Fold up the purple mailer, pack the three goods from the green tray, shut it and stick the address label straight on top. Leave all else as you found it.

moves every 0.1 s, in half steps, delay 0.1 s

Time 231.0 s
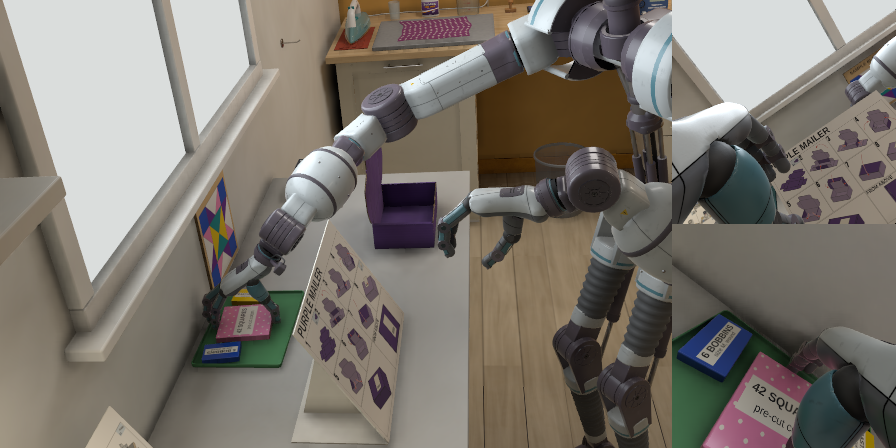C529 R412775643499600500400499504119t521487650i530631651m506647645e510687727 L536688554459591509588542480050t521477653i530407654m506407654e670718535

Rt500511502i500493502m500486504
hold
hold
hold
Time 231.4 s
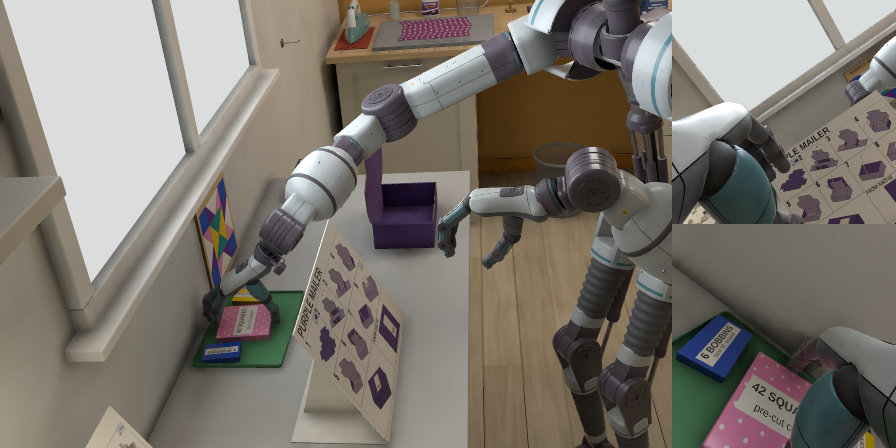C529 R412775643499600500400499504119t521488650i530630651m506646646e510687727 L536688554459591509588542480050t521477653i530407654m506407654e670718535

R504512500t501512502i499492502m500487504
R504504500
R504494500
R502478500t501511503i499490503m501491503
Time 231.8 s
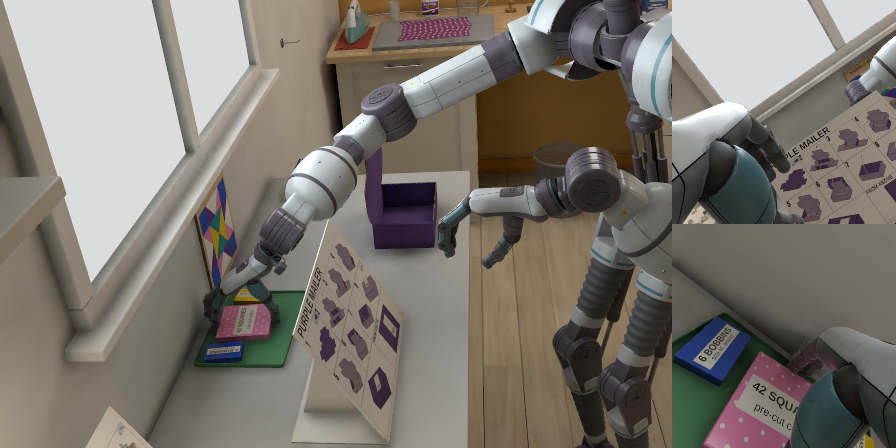C529 R412775643499600500400499504119t521489650i530631651m505642647e510687728 L536688554459591509588542480050t521477653i530407654m506407654e670718535

R500462500
R500448500t500511503m500495502e491472513
R502452502i500489503e493472512
R502474502t500512502m500497501
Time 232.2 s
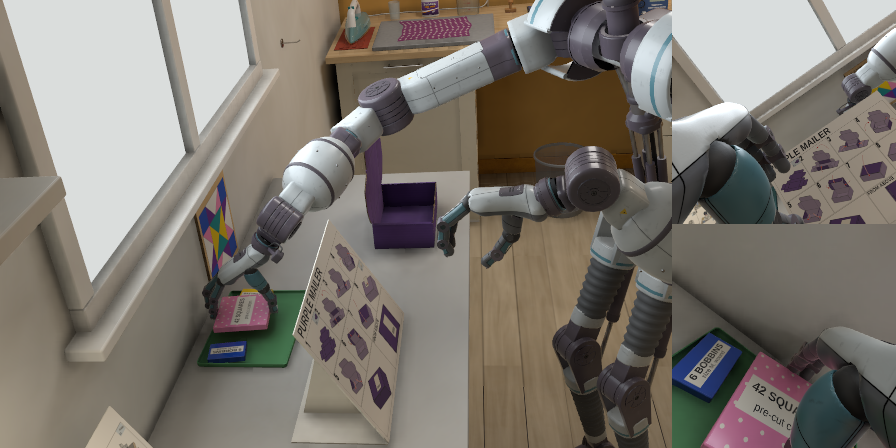C529 R413766643500600500400500504119t521489651i529631651m506633650e509683730 L536687554459591509588542480050t521477653i530407654m506407654e670718535

R500492500i500488503m500497501
Rt501513503i500488504
hold
Rt501510502i499491502
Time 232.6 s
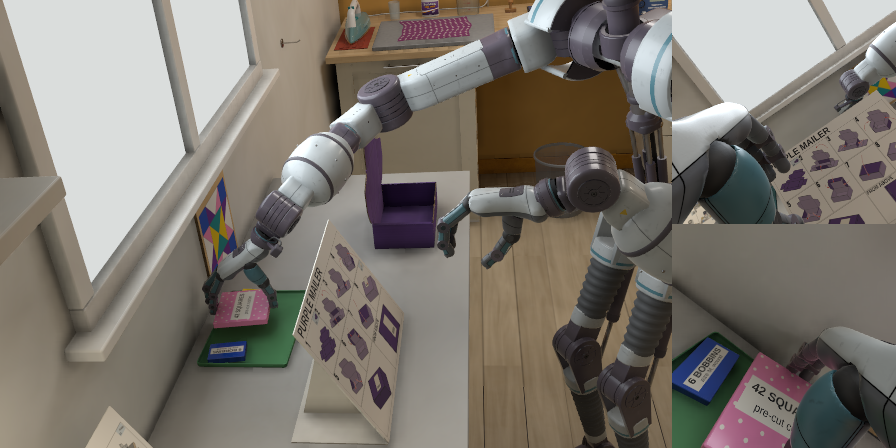C529 R413764643501600500400501504119t520489651i530630652m506631651e508681731 L536688554459591509588542480050t521477653i530407654m506407654e670718535

R498498500t500504500i500497500m500499500
R496496500t500500499i500501499m500501499
R494494500
R494494500t500499499i500500499m500501499
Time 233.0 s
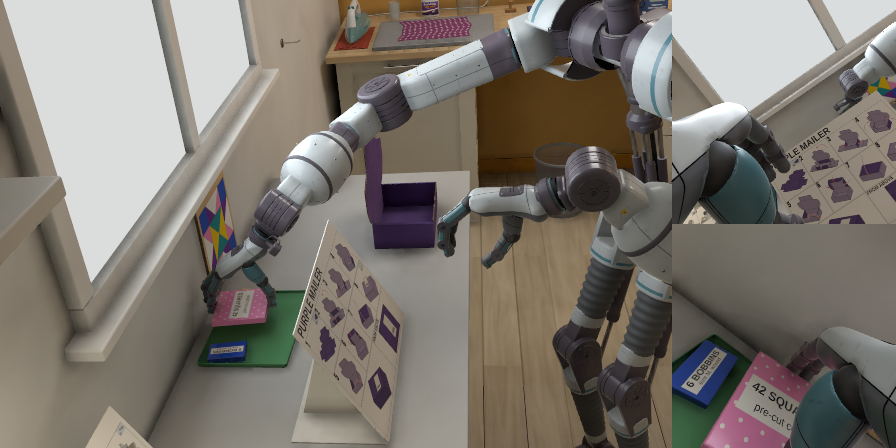C529 R412763643500600500400500504119t521489651i530632651m506632651e508681731 L536687554459591509588542480050t521477653i530407654m506407654e670718535

R494494500t500499499i500501499m500502499
R494494500t500498499i500502499m500503499
R494494500t500498499i500502499m500502499
R494494500t500495499i500503499m500502500
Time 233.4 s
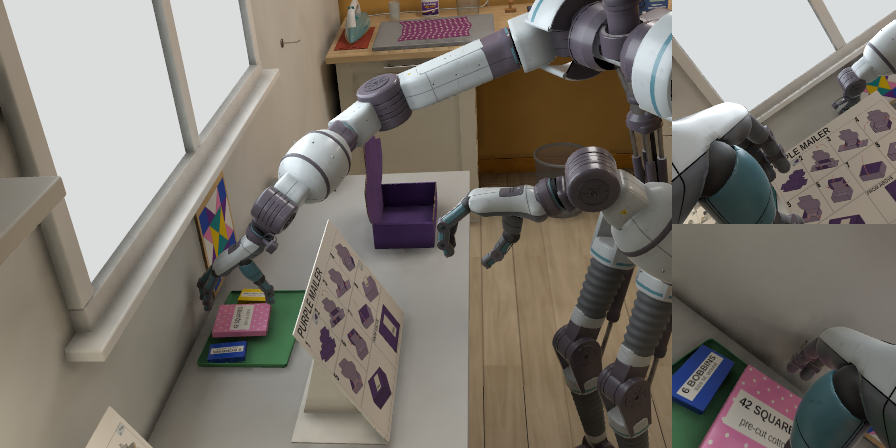C529 R411762643501600500400501504119t520487649i530633650m506634650e508680730 L536687554459591509588542480050t521477653i530407654m506407654e670718535

R494494500t501494498i500503499m500503500
R494494500t501494498i500503499m500503500
Rt501495498i500503499m500503499
hold
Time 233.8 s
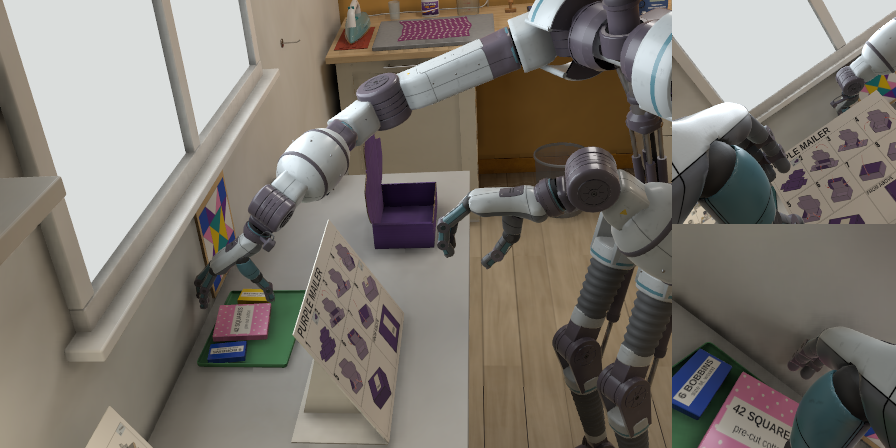C529 R409760643501600500400501504119t521479647i530637649m506638649e508680730 L536688554459591509588542480050t521477653i530407654m506407654e670718535

hold
R516514497500498494500m500501500
R532526494499496486500
R538534494501496484500
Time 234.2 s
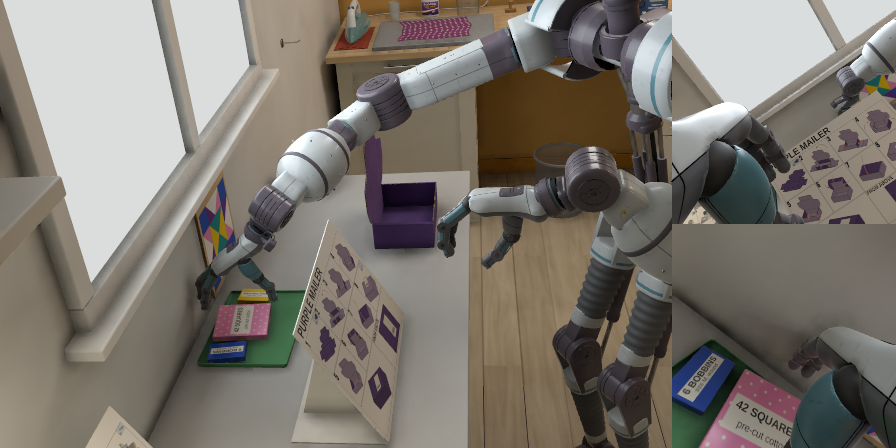C529 R412762643504600500400504503119t522477646i530639648m506640649e508680730 L536688554459591509588542480050t521477653i530407654m506407654e670718535

R532530494501496486500
R522526497
R510522499
R502520500500500498500
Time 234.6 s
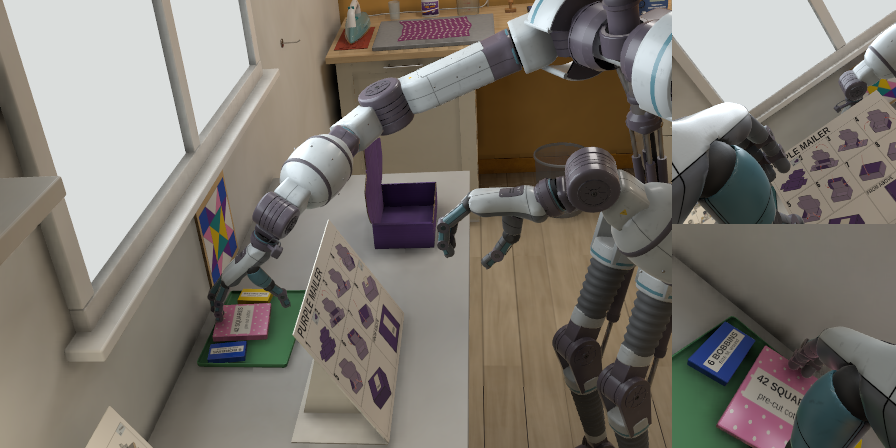C529 R418768642511599500401511501119t522477646i530639648m506640649e509683729 L536688554459591509588542480050t521477653i530407654m506407654e670718535

R500522502e500502494
Rm500499501e500502498
hold
Rm500498502
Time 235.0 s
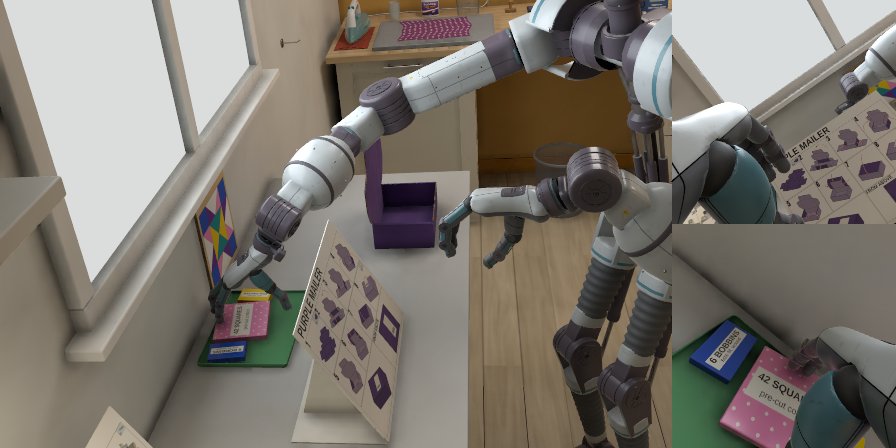C529 R418769642509600501400509501119t522477646i530639648m506641647e509683729 L537688554459591509588542480050t521477653i530407654m506407654e671718535

Rm500498503
Rm500498503
R500514502
R500512502m500498502
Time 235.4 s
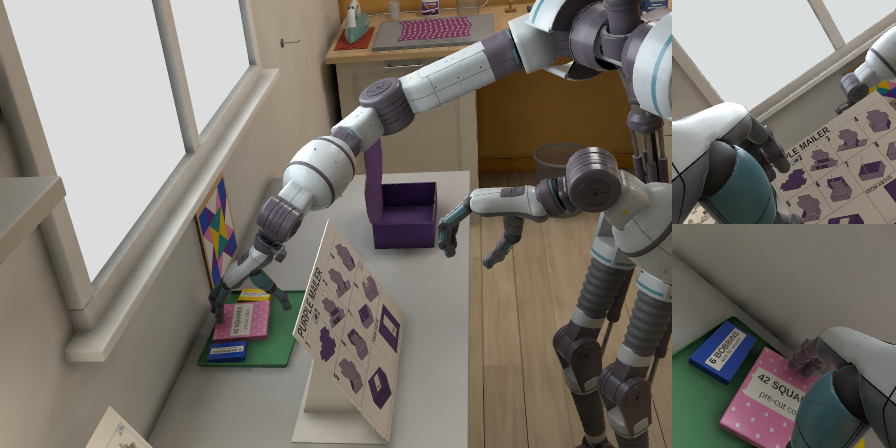C529 R418769642508600501400508501119t522477646i530639648m506640649e509683729 L537688554459591509588542480050t521477653i530407654m506407654e670718535

R500510504
R498508504
R498508502498500492500m500497502
R500508502
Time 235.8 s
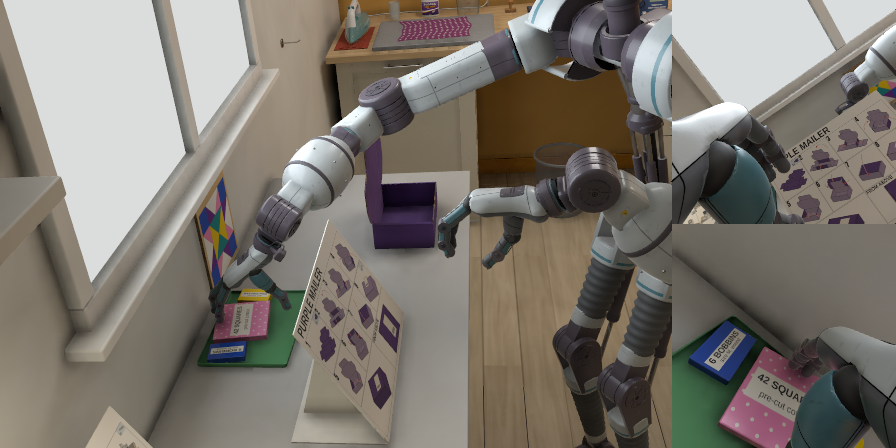C529 R418768642509600501400509501119t521477646i530639648m506640649e509683730 L537688554459591509588542480050t521477653i530407654m506407654e670718535

R508508501
R514508501
R516508501
R516506501m499496501
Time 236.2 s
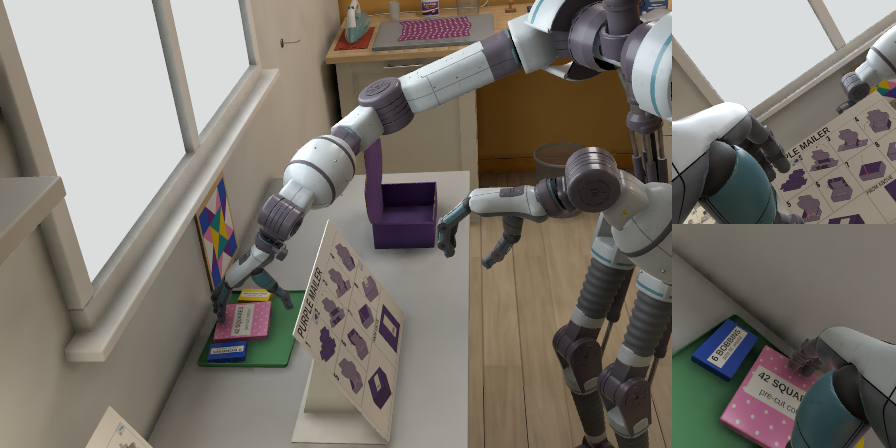C529 R419769642510600500400510500119t521477646i530639648m506641649e509683731 L536688554459591509588542480050t521477653i530407654m506407654e670718535

R518506501
R514500501m500501499
R514504501
R516508499
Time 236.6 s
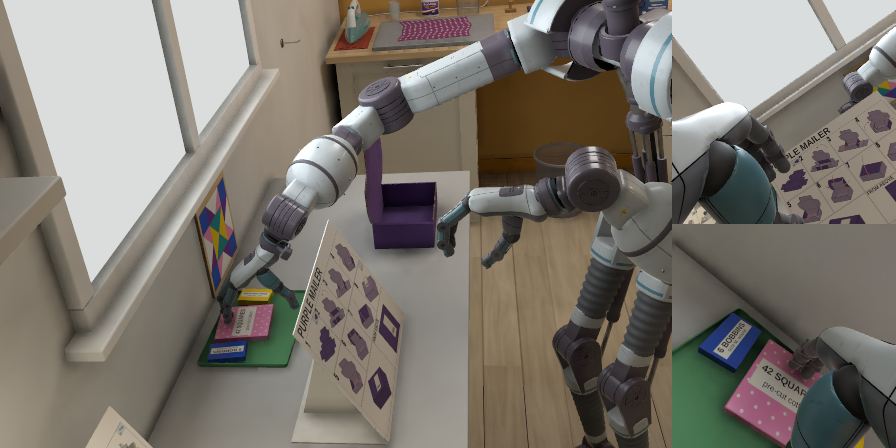C529 R423769642511599500401511501119t521477646i530639648m505639650e509684733 L536687554459591509588542480050t521477653i530407654m506407654e670718535

R516510499
R516510501
R512510501
hold
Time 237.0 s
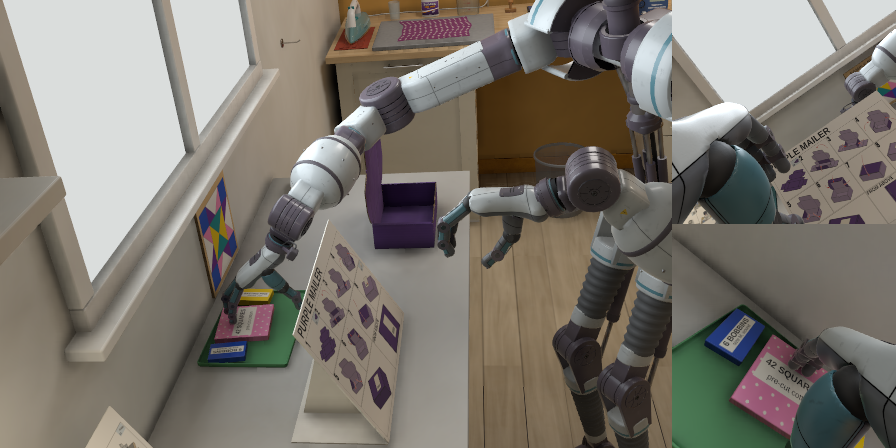C529 R426770642511599500401511501119t522477646i530639648m506643648e509684735 L536687554459591509588542480050t521477653i530407654m506407654e670718535

R502508500m500496501
Rm500495501
R498498500500500500500
R496488500m500494502
R488476501500500500500
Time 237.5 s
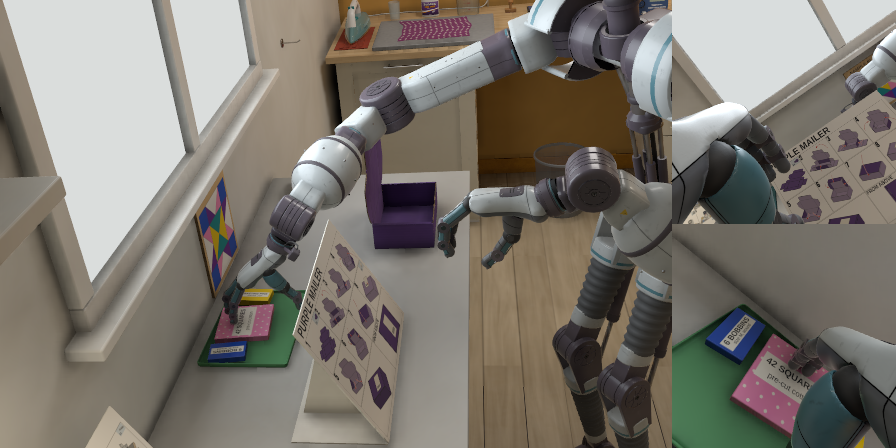C529 R426770642510600500400510500119t522477646i530639648m506640648e509685735 L536688554459591509588542480050t521477653i530407654m506407654e670718535

R468472502501500510500m500501500
R454478505501500520500
R466490504501500516500
hold
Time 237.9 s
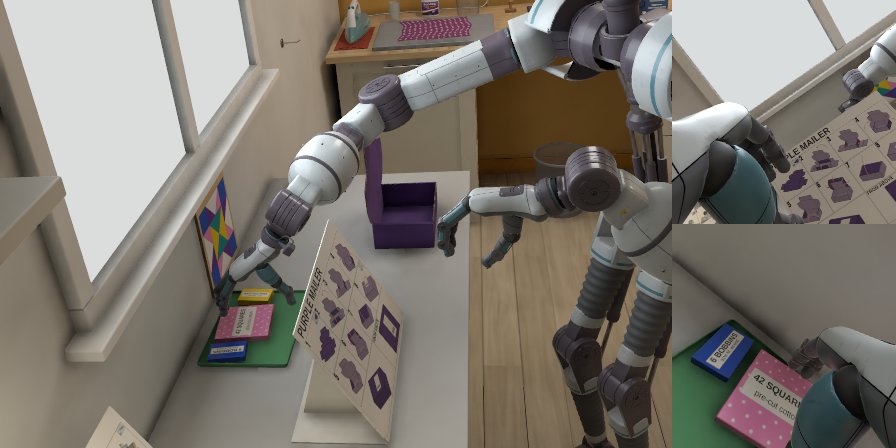C529 R421765642505600500400505500119t521477646i530639648m506638650e509683735 L536687554459591509588542480050t521477653i530407654m506407654e670718535

Rm500501500
hold
hold
hold
R486522497500502500500
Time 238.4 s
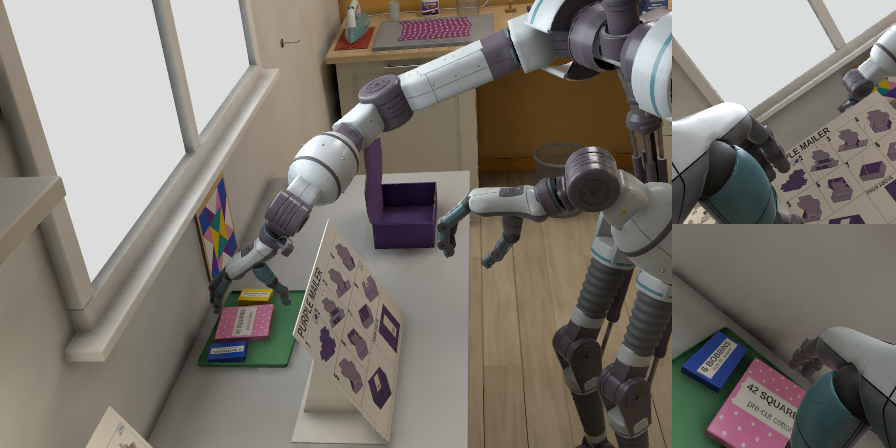C529 R418764643500600500400500500119t522477646i530639648m506640649e509683735 L536687554459591509588542480050t521477653i530407654m506407654e670718535

R474540496500506500500
R482550495e504516464
R492542499
R502530500
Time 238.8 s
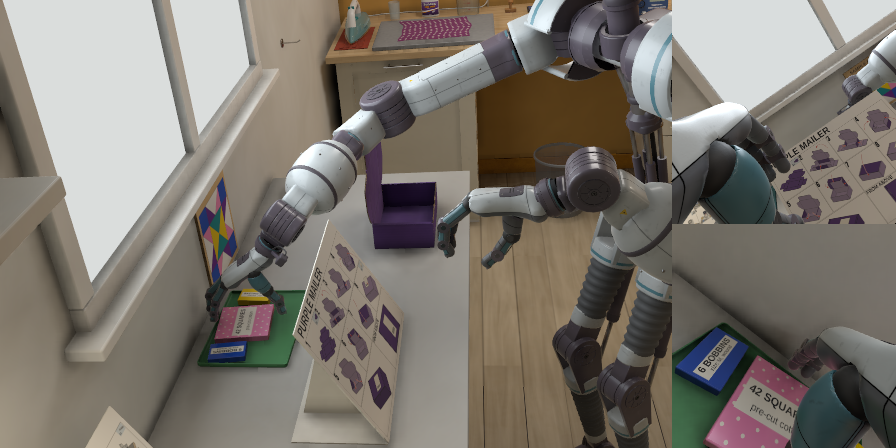C529 R414770642500600501400500503119t522477646i530639648m506640649e509685729 L536688554459591509588542480050t521477653i530407654m506407654e670718535

R508522501
R510514499
R512516501
R512518501m500496501
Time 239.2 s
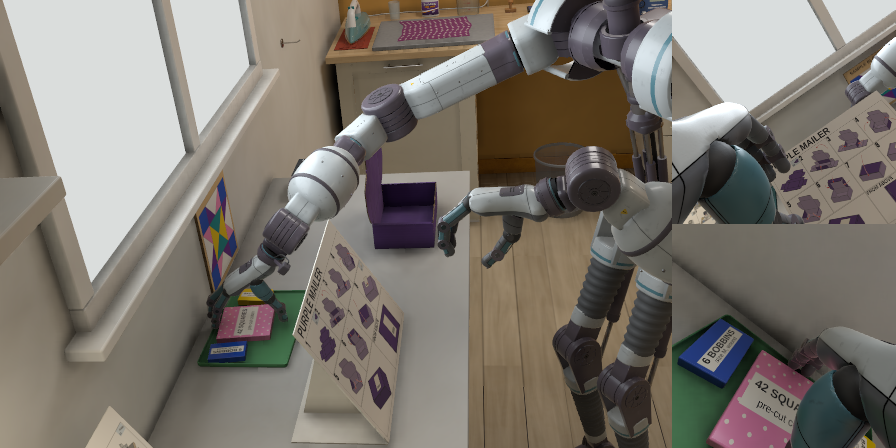C529 R415775642499600501400499503119t522477646i530639648m506643648e510687728 L536687554459591509588542480050t521477653i530407654m506407654e670718535

R512520501m500494502
R510518499m500492502
Rm500489503
Rt500501501i500498501m500492502
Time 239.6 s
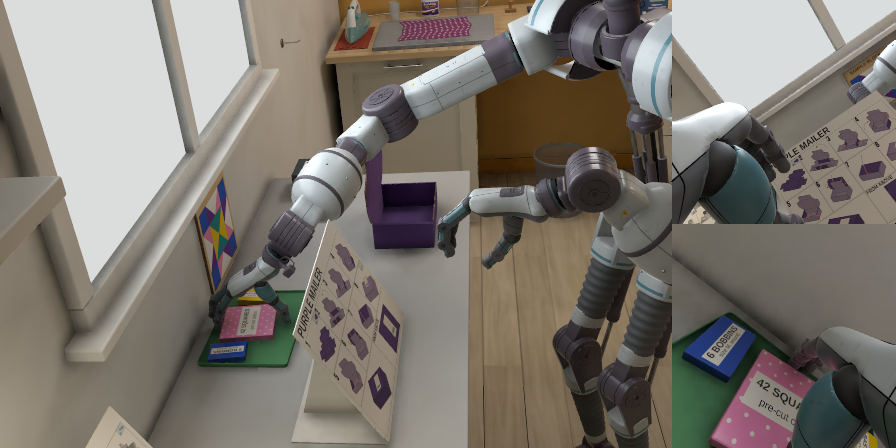C529 R416776642497600501400497503119t521477646i530639648m506647646e511688730 L537688554459591509588542480050t521477653i530407654m506407654e670718535

Rt500505502i500496502
Rt500510503i500493502m500491502
R504512502t500516504i499490503m500488503
Rt501518505i499490503m501487504
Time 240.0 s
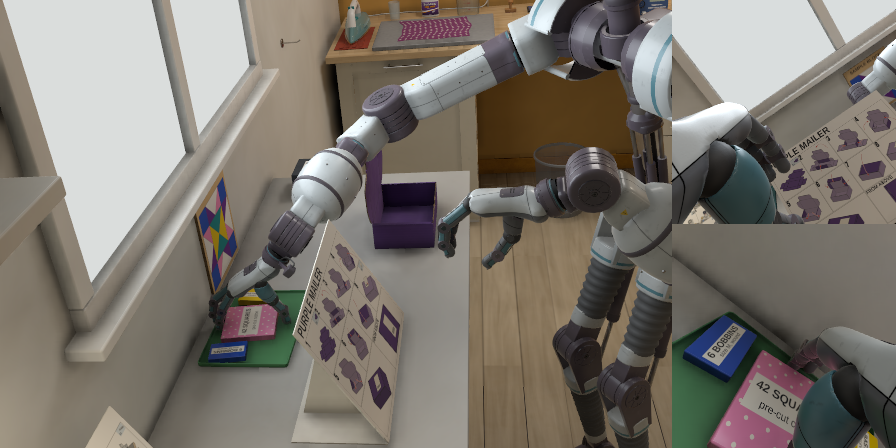C529 R416776642497600501400497503119t521478647i530637649m505648645e511688730 L536688554459591509588542480050t521477653i530407654m506407654e670718535

Rt501517505i500493502
hold
Ri500496501
hold
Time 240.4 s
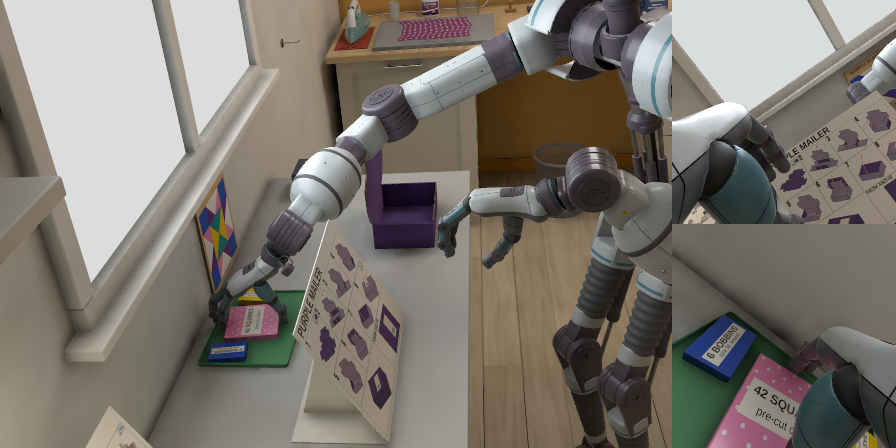C529 R416775642499600501400499503119t521485649i530629651m506648645e510688729 L537688554459591509588542480050t521477653i530407654m506407654e670718535

Rt500513503i500495502m500486505
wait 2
Rt501513503i499493502m500485505
R504516502
R504514502
R506508502
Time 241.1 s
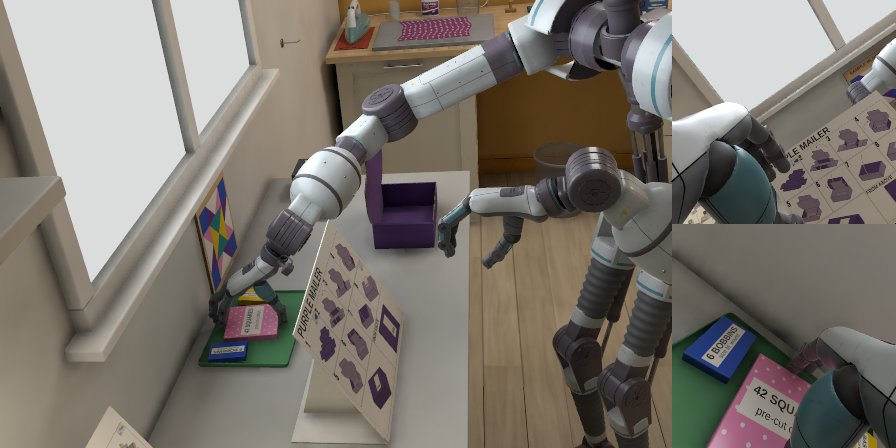C529 R416775642499600500400499503119t521486650i530629652m505647646e510688729 L537688554459591509588542480050t521477653i530407654m506407654e670718535

R506498502t500514503i500493502
R504482500
R502464500t500513503i500489503m501493502
R500450500t501513503i500487504m501499501e491472513
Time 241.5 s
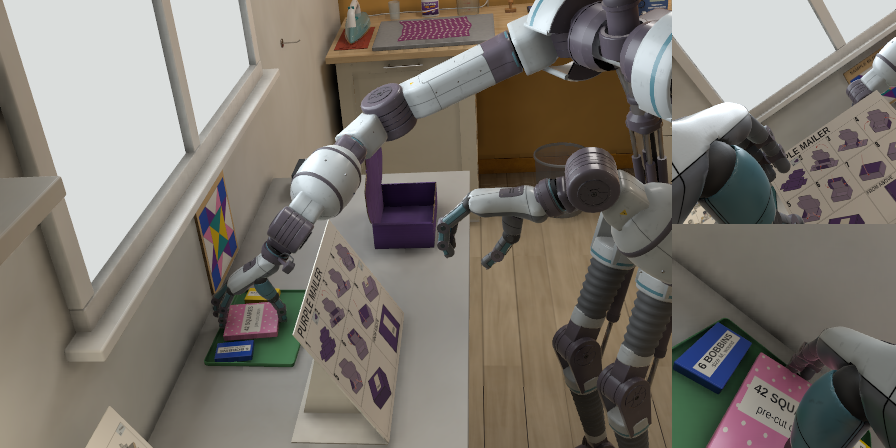C529 R417773642499600501400499503119t521489651i530631652m505634650e510688731 L536688554459591509588542480050t521477653i530407654m506407654e670718535

R500450500t501512502i499488503m500496501e491472511
R502472500i499488503e496484506
R502494502t501513502m500495501
hold
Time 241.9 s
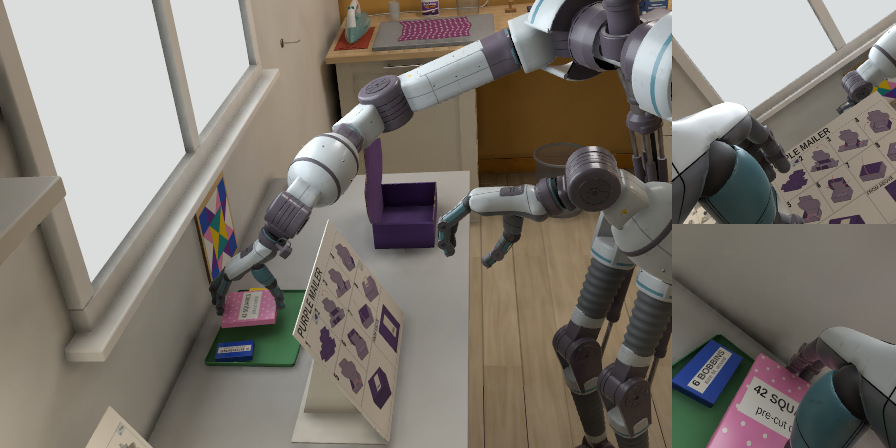C529 R417764642499600500400499503119t521489651i530630652m506631651e509683733 L536687554459591509588542480050t521477653i530407654m506407654e670718535

hold
hold
hold
R496498500t500507502i500494502m500499501
R490496501t500501500i500501500m500501500
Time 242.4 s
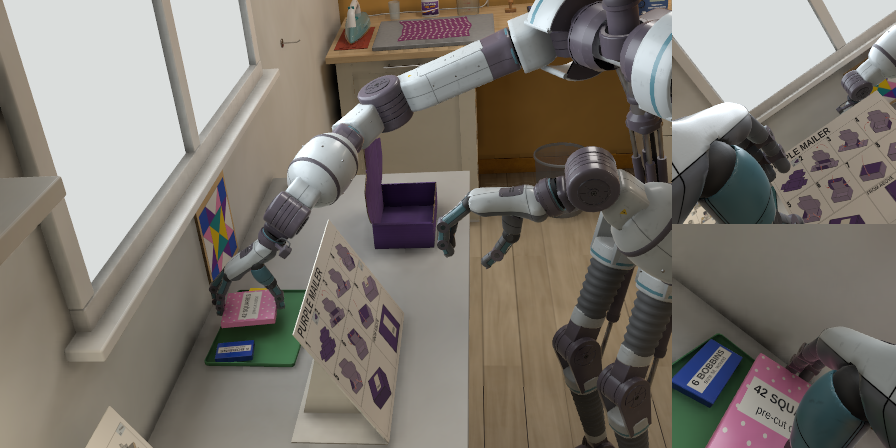C529 R417764642500600500400500503119t521489651i530630652m506631651e509683733 L536687554459591509588542480050t521477653i530407654m506407654e670718535

R486494499t500499500
R488494501t500500499i500501499m500501498
R490494501t500499499
R488494501i500501499m500502499
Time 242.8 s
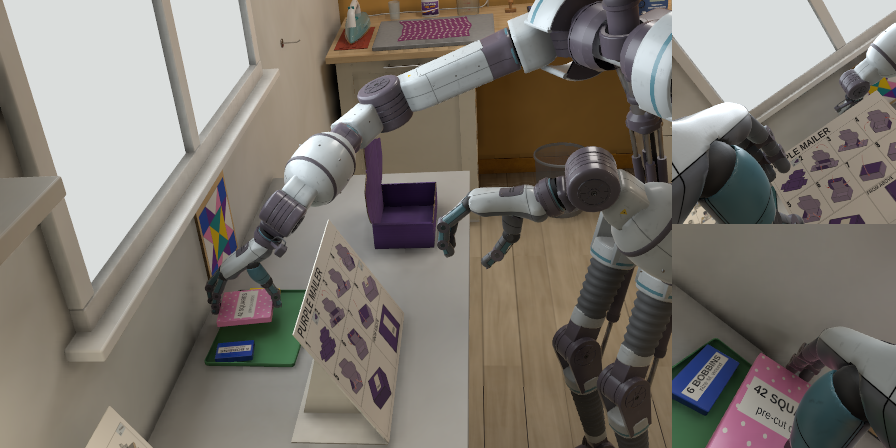C529 R415763642500600500400500503119t521486650i530632652m506632651e508682732 L536687554459591509588542480050t521477653i530407654m506407654e670718535

R488494501t500496498i500503498m500503499
R488496501t500494498i500505498m500504499
R490496499t501493498i500505498m500505499
R490496499t501495499i500504499
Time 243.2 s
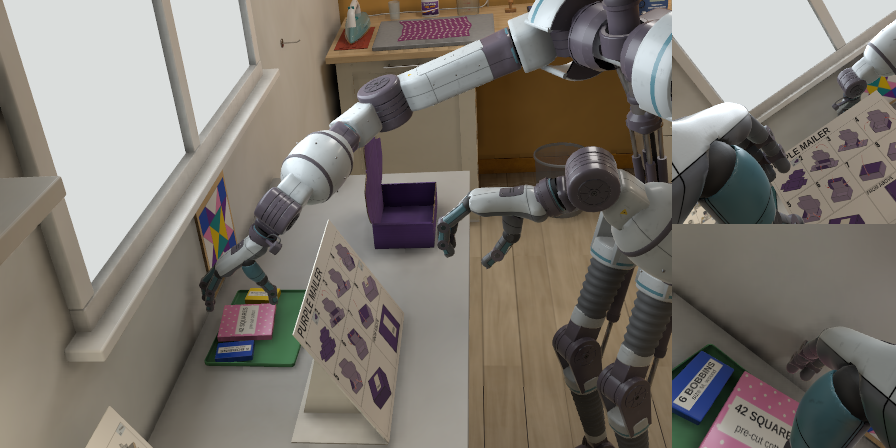C529 R412762642500600501400500503119t521484649i530633650m506634650e508681731 L536687554459591509588542480050t521477653i530407654m506407654e670718535

R494496500t501496499i500503499m500503500
hold
hold
R500502500
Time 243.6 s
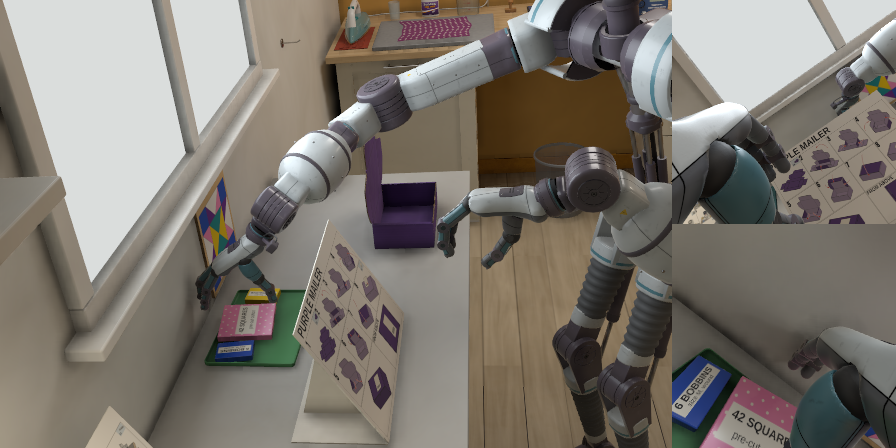C529 R411760642500600500400500503119t522477647i530639648m506639649e508681730 L536688554459591509588542480050t521477653i530407654m506407654e670718535

R502504500500500498500
R520514499499498492500
R538524496499496488500
R544530495499496486500
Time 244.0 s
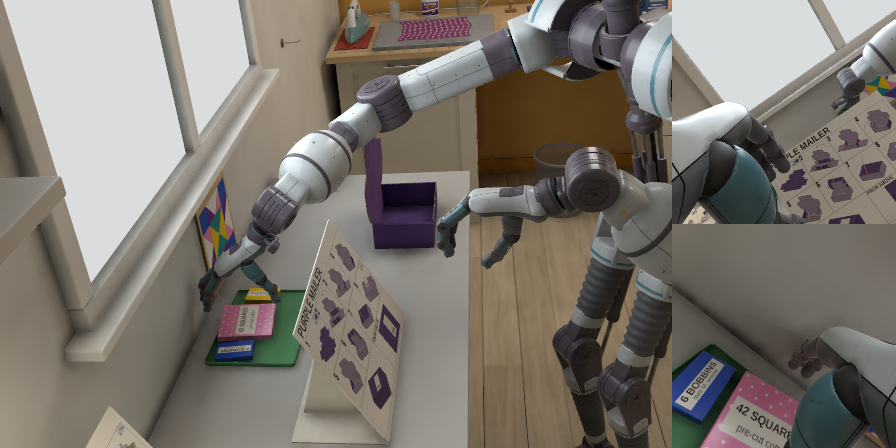C529 R412761642502600500400502503119t522477647i530639648m506639649e508681730 L536688554459591509588542480050t521477653i530407654m506407654e670718535

R540528497501498486500
R526524498499498488500e502504498
R514524497e502502496
R504522500500500498500e502506494
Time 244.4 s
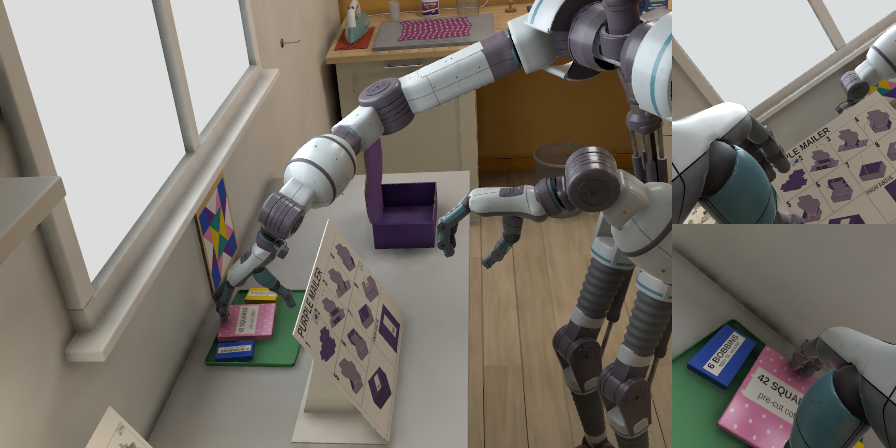C529 R421768641511599500401511500119t522477647i530639648m506639649e509684731 L536687554459591509588542480050t521477653i530407654m506407654e670718535

R504526500
R502526502
hold
hold
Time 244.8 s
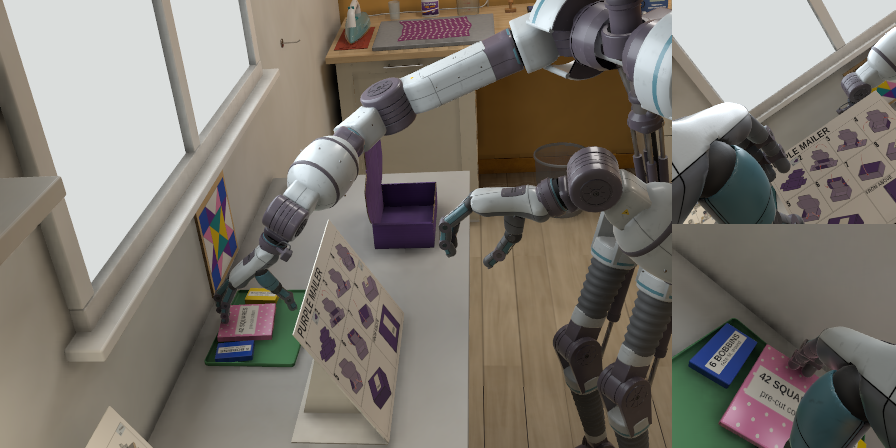C529 R421769641508600500400508501119t522477647i530639648m505641648e509684731 L537688554459591509588542480050t521477653i530407654m506407654e671718535

hold
R500518502
R500514502m501499503
R498510502
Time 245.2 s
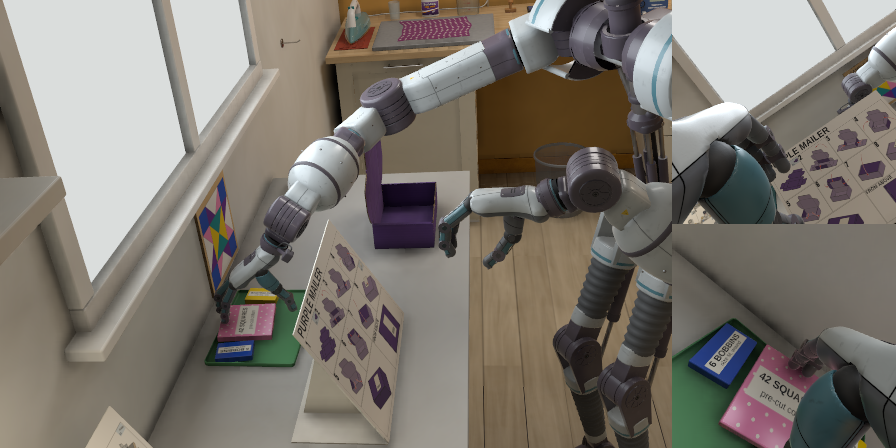C529 R421769641507600501400507501119t522477647i530639648m505641648e509684731 L537688554459591509588542480050t521477653i530407654m506407654e671718535

R498510502
R500510502
R500510502m501499502
R500510502
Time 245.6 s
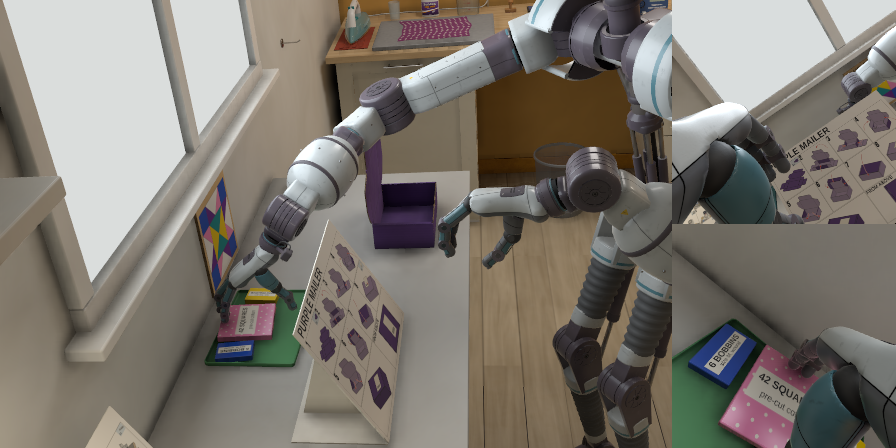C529 R421768641508600500400508501119t522477647i530639648m506641649e509684732 L537688554459591509588542480050t521477653i530407654m506407654e670718535

R506508502
R512510501m501498501
R516510501
R518508501m501494501
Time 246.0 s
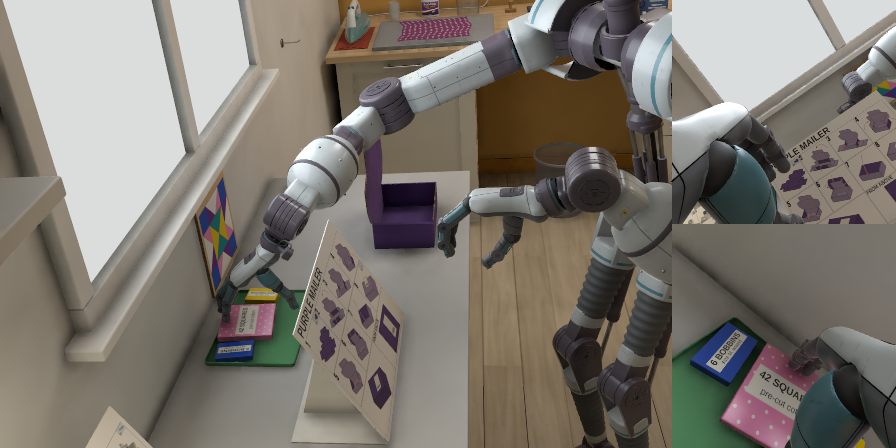C529 R422768641509600500400509501119t522477647i530639648m506643649e509684732 L536688554459591509588542480050t521477653i530407654m506407654e670718535

R518508501
R518508501m501493502
R518508501m500494502
R516508501m500494501
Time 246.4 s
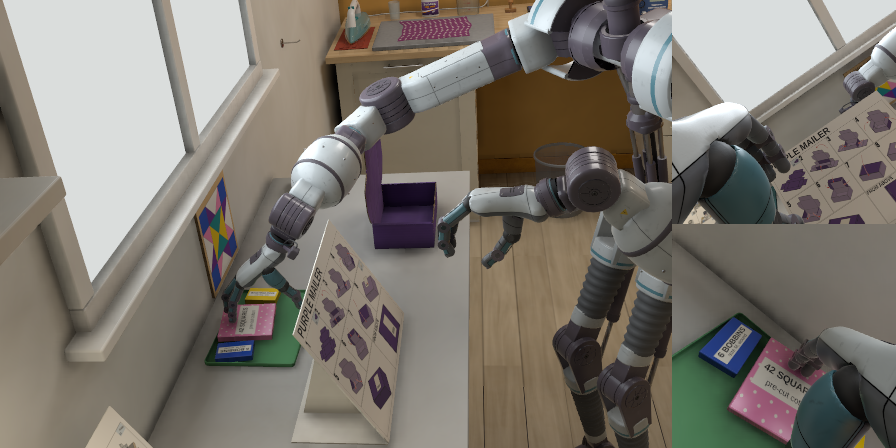C529 R426768641510599500401510500119t522477646i530639648m507641649e509684735 L536687554459591509588542480050t521477653i530407654m506407654e670718535

R518510501
R516510501m499495501
R510508501
hold
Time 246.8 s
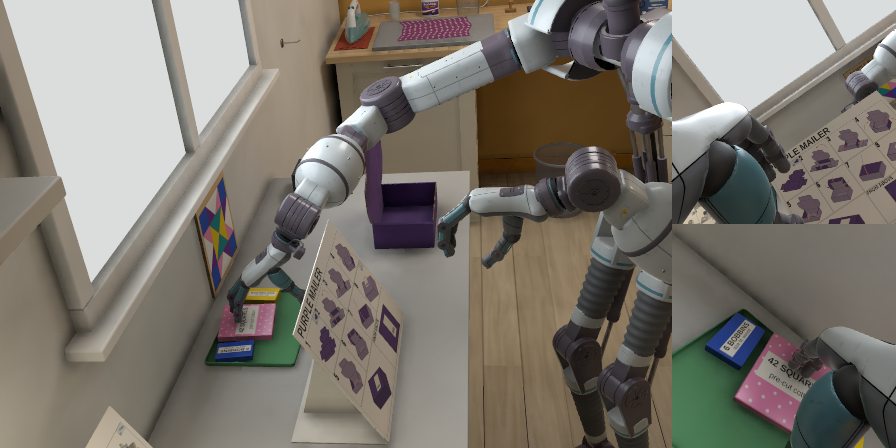C529 R429768641510599500401510500119t522477647i530639648m506639649e510685737 L536687554459591509588542480050t521477653i530407654m506407654e670718535

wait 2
R494490502500500500500m500497501
R486478505500500502500
R466476508501502510500m500501500
R452486509499502518500m500503499
